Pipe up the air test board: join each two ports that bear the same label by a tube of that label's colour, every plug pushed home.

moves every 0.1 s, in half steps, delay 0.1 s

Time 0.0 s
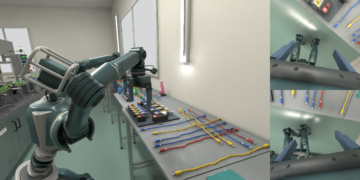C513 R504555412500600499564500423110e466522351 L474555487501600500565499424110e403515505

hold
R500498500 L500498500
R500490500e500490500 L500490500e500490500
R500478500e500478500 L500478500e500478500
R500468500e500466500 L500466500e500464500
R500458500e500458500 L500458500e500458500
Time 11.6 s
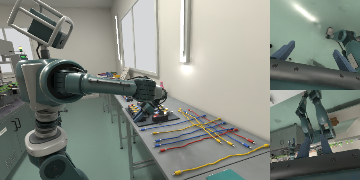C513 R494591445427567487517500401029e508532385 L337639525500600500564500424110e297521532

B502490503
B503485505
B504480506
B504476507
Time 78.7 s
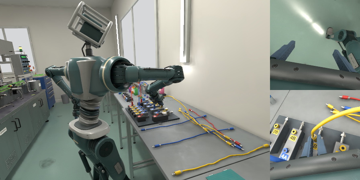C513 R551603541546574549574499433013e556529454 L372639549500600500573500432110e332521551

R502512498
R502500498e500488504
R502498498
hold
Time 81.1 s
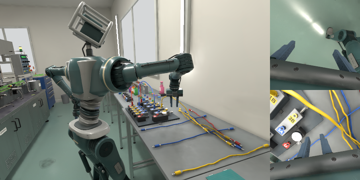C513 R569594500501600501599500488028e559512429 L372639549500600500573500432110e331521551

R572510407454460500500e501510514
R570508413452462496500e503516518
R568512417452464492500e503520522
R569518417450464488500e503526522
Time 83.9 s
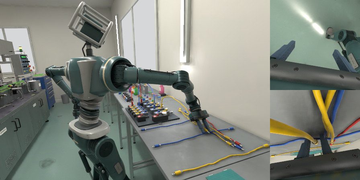C513 R603619452520573435595501530028e558534438 L372639549500600500573500432110e332521551

hold
hold
R500502500500500500500
hold
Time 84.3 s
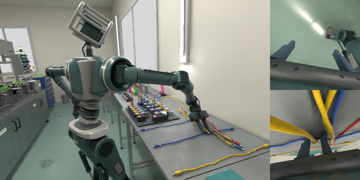C513 R603619452521573435595500530028e558534438 L372639549500600500573500432110e332521551

hold
R500506500
R500508500
hold
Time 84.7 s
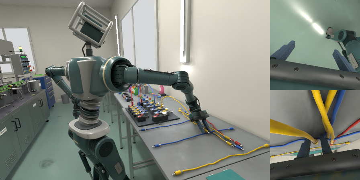C513 R603619452521572434595500530028e558535438 L372639549500600500573500432110e332521551

hold
R498504504502500500496
R498502506502500500490
R498502506502500500490
R502502504502500500491
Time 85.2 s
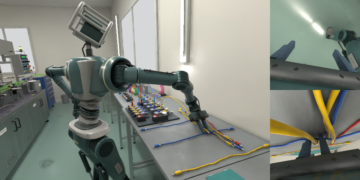C513 R603619452521572434595500530019e558535438 L372639549500600500573500432110e332521551

R500502504502500500482
hold
hold
hold
hold
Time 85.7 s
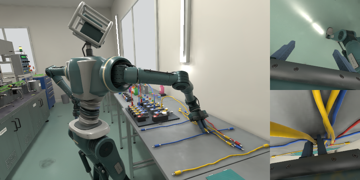C513 R603619453521573434595500530013e558535439 L372639549500600500573500432110e332521551

R494470508508502502500
R483442519520504507500
R456428544534512509500
R425440567544518512500
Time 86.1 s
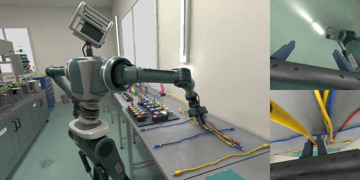C513 R600612456517579441596500528013e559530434 L372639549500600500573500432110e332521551

R407452582546522510500e500468456
R400462588544524508500e497476466
R398468590540526506500e497488476
R398472590538526506500e499494486
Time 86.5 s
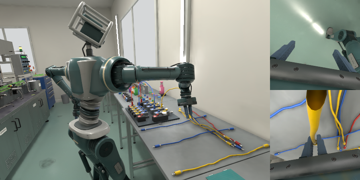C513 R581602473505594467599499513013e559523424 L372639549500600500573500432110e331521551

R398476590538526504500e500492494
R400476590536526501500
R400476588534526499500
R398478588532526497500
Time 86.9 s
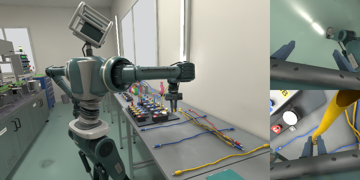C513 R560597491500600492600499494013e559522422 L372639549500600500573500432110e332521551

R400480588532526495500
R400480588530526495500e504500548
R400480586530526495500e501500564
R402480586528526493500e499502578
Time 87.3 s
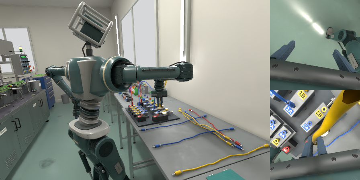C513 R540593509505599514597499476013e559523429 L372639549500600500573500432110e332521551

R404480586528528491500e492506596
R404480586528528489500
R406480586526528489500
R406480586527528487500
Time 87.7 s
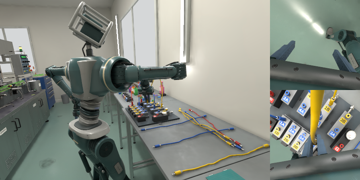C513 R519588527516593532591499458013e558524449 L372639549500600500573500432110e332521551

R410484586525528485500e440510638
R412490588525528485500 Le502498504
R420510591523528485500
R434532585521524485500
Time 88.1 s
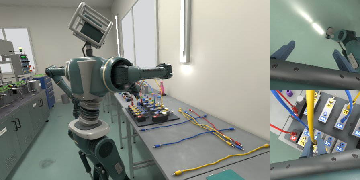C513 R501586545533584543580499440013e546526477 L372639549500600500573500432110e331521551

R463550561512516491500
R491552534506506496500
R505538512
hold
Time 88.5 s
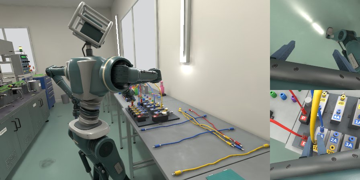C513 R495595557543578546574499432013e532534491 L372639549500600500573500432110e332521552

R502502498500500500500
R500500498
hold
hold
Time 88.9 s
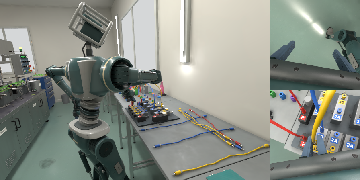C513 R495596557543578546574500432013e532535491 L372639549500600500573500432110e332521552

R500508498498500498500
R500516496
R500518496498500498500
R500512498
R502506502
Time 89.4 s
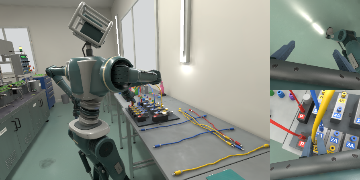C513 R495598556544578545574498432013e532537491 L372639549500600500573500432110e332521552

R504504504
R502508502e498498502
R498512498
hold
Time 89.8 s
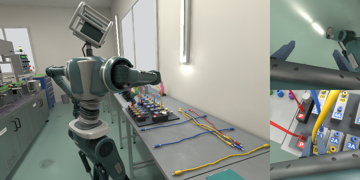C513 R495600557544578545574498432013e532537491 L372639549500600500573500432110e332521552

hold
hold
R498514498
R500522498
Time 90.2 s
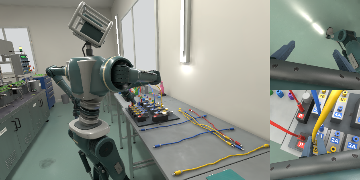C513 R495600557544577546574498432013e531537491 L372639549500600500573500432110e332521552

R500530498
R500534498
R500532498
R500524498
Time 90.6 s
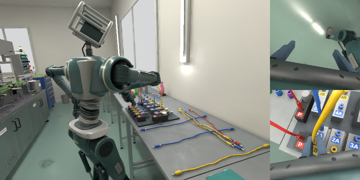C513 R495603557544577546574498432013e531539491 L372639549500600500573500432110e332521552

R500514498
R500502498
R500498498
hold
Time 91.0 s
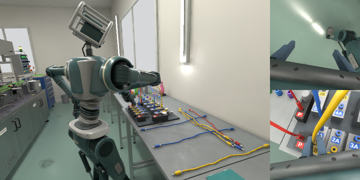C513 R495603557544577546574498432013e531539491 L372639549500600500573500432110e332521552

hold
R500498498498500500511
hold
hold
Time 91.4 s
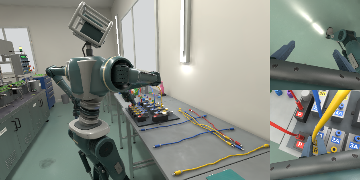C513 R495603556544578545574498433018e531539491 L372639549500600500573500432110e332521552

hold
R492484494e500486504
R479456477e504474504
R470440457492502508503e510474498
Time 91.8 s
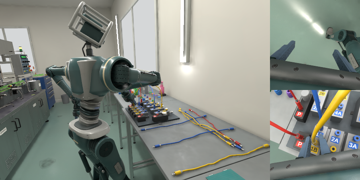C513 R495602556544578545574498432024e531538491 L372639549500600500573500432110e332521552

R469444435479508521500e521480487
R485464417469514533500e537492468
R512492404462518540500e554508442
R534514397460522544500
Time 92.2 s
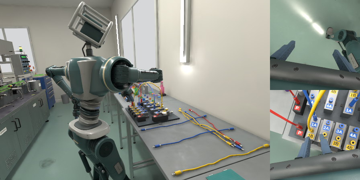C513 R490591544535588533571498429027e535534488 L372639549500600500573500432110e332521552

R549522388462526548500
R557524382466528549503
R559522382468528549500
R559520382470530551500e548514348
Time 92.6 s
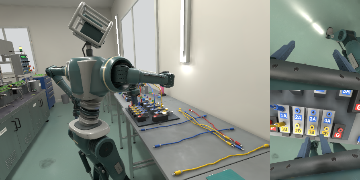C513 R498594521506600504558500418030e550539467 L372639549500600500573500432110e332521551

R559518384472528551500e532506347
R557514388474526551500e516502353
R553514392476526553500e502500362
R544516402480524555500
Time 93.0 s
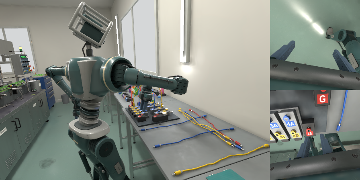C513 R511598497469594487540500408030e557541435 L372639549500600500573500432110e332521552

R538520405482522557500
R525528423484518549500
R506540446491512534500
R493536472495506518500
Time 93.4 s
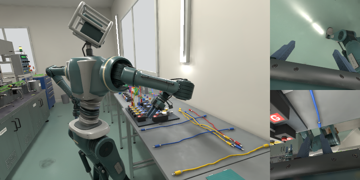C513 R518602478434573483525500403030e554542414 L372639549500600500573500432110e332521552

R494520490
hold
hold
hold
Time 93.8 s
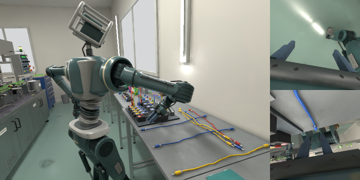C513 R518607474427567484522500402030e553544413 L372639549500600500573500432110e332521552

R486516495500498500500
R472534491
R460548488
R458552488500498500500
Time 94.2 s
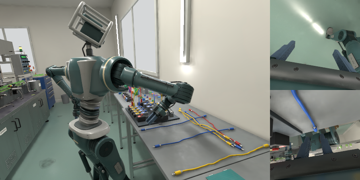C513 R515610473428567483523500403030e553545413 L372639549500600500573500432110e332521552

R464546491
R474534493
R486518495
hold
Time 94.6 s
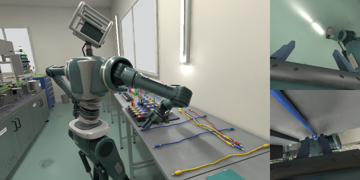C513 R508619471428567482524500403030e552549413 L372639549500600500573500432110e332521552

hold
R498502500500500500471
hold
hold
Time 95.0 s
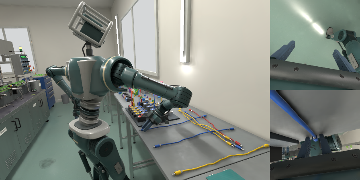C513 R507620471428567482524500403022e552550413 L372639549500600500573500432110e332521552

hold
hold
hold
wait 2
R504470502500500496500
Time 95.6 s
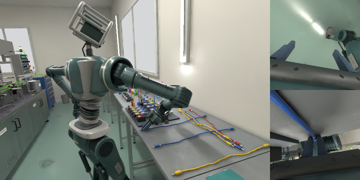C513 R507620471428567482524500403012e552550413 L372639549500600500573500432110e332521552

R514434505502500488500
R530400509505498476500
R540384510507498470500e511434474
R548378512509498464500
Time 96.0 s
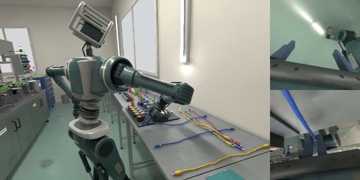C513 R510608472434573483524500403012e553544410 L372639549500600500573500432110e332521552

R549380514510498462500
R553382516510498458500
R559382516510498456500
R561382517512498454500
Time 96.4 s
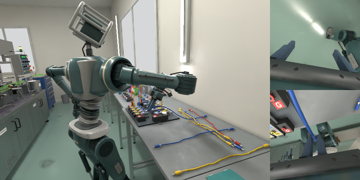C513 R521583475457590489525500403012e554531407 L372639549500600500573500432110e332521552

R563382519512496452500
R565380521512496450500
R565380521512498450500e509452528
R565380521514498451500e505440522
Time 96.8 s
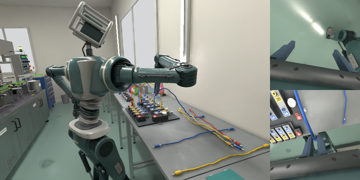C513 R534558479490599497527500404012e556523410 L372639549500600500573500432110e332521552

R565378519514496451500e497424514
R565376519514496451500e490414506
R561376521514500455500e484412501
R547386518509514468500e482414511
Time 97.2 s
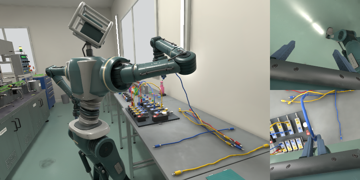C513 R547533483524597507529499404012e556508413 L372639549500600500573500432110e332521551

R533400515505528484500e477414521
R512432508500540506500e477424523
R492462504499548524500e475434519
R480482503501550534500e476446511
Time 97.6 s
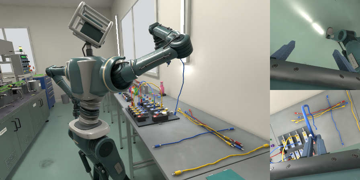C513 R555513486537593504512500401012e551491417 L372639549500600500573500432110e332521552

R476490503502550538500e474454503
R472492503506546540500e480470495
R470492503512546541500e492492490
R470494503516544541500e503510482
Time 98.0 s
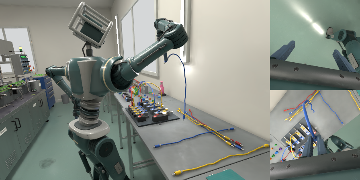C513 R550510487511599497476500403012e547482418 L372639549500600500573500432110e332521551

R468500505518544541500
R455512514519542535500
R445530524517540527500
R438562539509534514500
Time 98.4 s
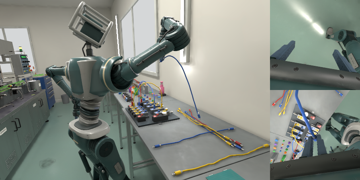C513 R543510488484598510446500416012e547485413 L372639549500600500573500432110e332521552

R440588552500524502500
R438600555488508490500e504480550
R436602551481494477500e497462582
R438602547477482469500e491456610
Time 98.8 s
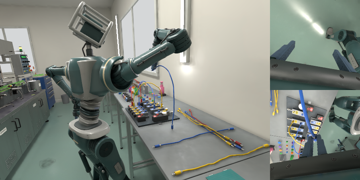C513 R530526497483598514433499426012e549486416 L372639549500600500573500432110e332521552

R442598548475472467500e483460631
R448592550477462465500e472468643
R456586550479454465500e464480643
R466574549485450467500e463494627
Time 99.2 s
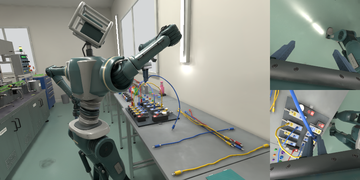C513 R518547507506600496447500415012e545478442 L372639549500600500573500432110e332521551

R474564547489448468500e465510611
R480556547493446470500e464516593
R484552547497444472500e463514579
R486550547499444474500e461512568
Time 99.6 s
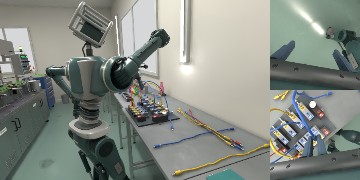C513 R512561518531595494482500402012e538479466 L372639549500600500573500432110e332521552

R486548547501442474500
R488546548505442474500
R490546550507442476500
R492548552509442478500
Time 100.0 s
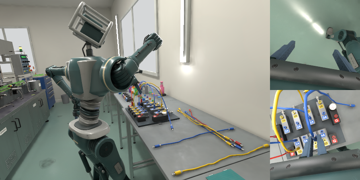C513 R509571528548587511524499403012e530482479 L372639549500600500573500432110e332521552

R494554554511442478500e476524539
R498566558515444481500e480532539
R500574558515448483500e501560536
R504574546510464488500e527586523
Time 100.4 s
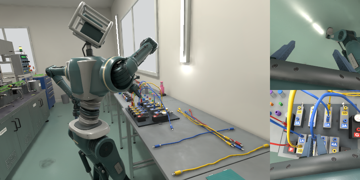C513 R508583539550578538561499421012e525487488 L372639549500600500573500432110e332521551

R509564528506482494500e540586508
R509538512e526558501
Re512522498
R500498500500500500500
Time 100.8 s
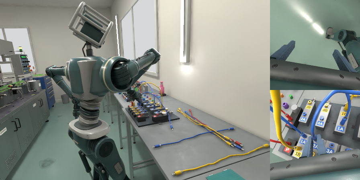C513 R509595545547573550574499433012e530503491 L372639549500600500573500432110e332521551

hold
R500500500
hold
R502504500
R504512496e506514498
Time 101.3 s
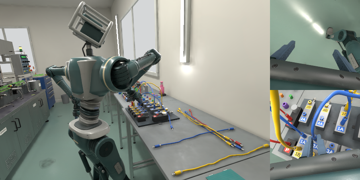C513 R509595545546573550574499433012e530503491 L372639549500600500573500432110e332521552

R504516496498500500500e512526496
R502514496e514528495
R502510500e510520496
R502506502e504510498
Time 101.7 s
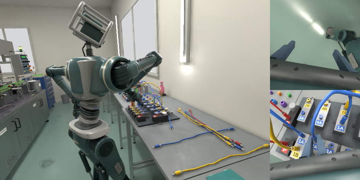C513 R509598545546573549574499433012e533507490 L372639549500600500573500432110e332521552

R502506502
R500510500
R500512498
hold
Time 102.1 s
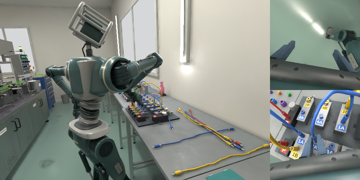C513 R509599545546573550574499433012e533509490 L372639549500600500573500432110e332521551

hold
hold
R502512498
R500520500
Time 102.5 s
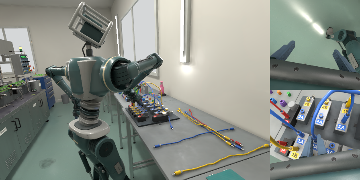C513 R509600545546573550574499433012e533510491 L372639549500600500573500432110e332521551

R500528500
R502534500e506534500
R502530500
R502526500
